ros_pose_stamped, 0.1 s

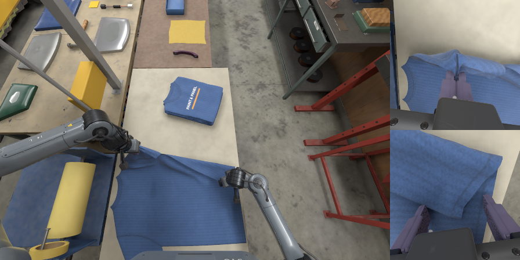R 257 -178 27, 0 -1 -100, 28 -96 1, 85. L 382 284 188, 0 -1 -100, 1 -100 1, 5. Base. Head 0 69. Camera 216 0 901, 36 0 -93, 0 -100 0
right_pose: {position: {x: 0.2569, y: -0.1776, z: 0.0272}, orientation: {x: 0.990, y: 0.139, z: 0.001, w: 0.003}}
right_gripper: {position: 0.0847}
left_pose: {position: {x: 0.3815, y: 0.2838, z: 0.1876}, orientation: {x: 1.000, y: 0.007, z: 0.001, w: 0.003}}
left_gripper: {position: 0.0045}
base: {forward: 0.0000, left: 0.0000, turn_left: 0.000}
head: {pan: 0.000, tilt: 1.201}

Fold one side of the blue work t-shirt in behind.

right_pose: {position: {x: 0.2582, y: -0.1761, z: 0.0191}, orientation: {x: 0.989, y: 0.150, z: 0.002, w: -0.001}}
left_pose: {position: {x: 0.3815, y: 0.2839, z: 0.1877}, orientation: {x: 1.000, y: 0.007, z: 0.001, w: 0.003}}
left_gripper: {position: 0.0018}
